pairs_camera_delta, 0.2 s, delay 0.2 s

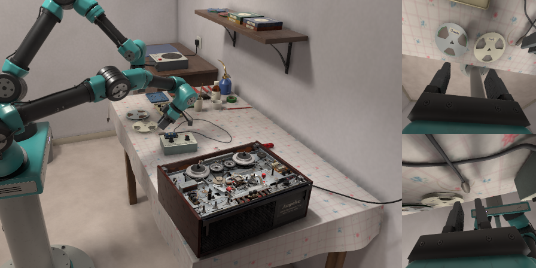R -188 -46 1738, -65 71 27, 14 46 -88, 25. L -309 -235 1814, -2 89 46, 39 43 -81, 70. Camera 825, 2 -89 -46

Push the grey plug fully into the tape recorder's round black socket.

R: position x=-2 y=+27 z=+16 | L: position x=+0 y=+0 z=+0
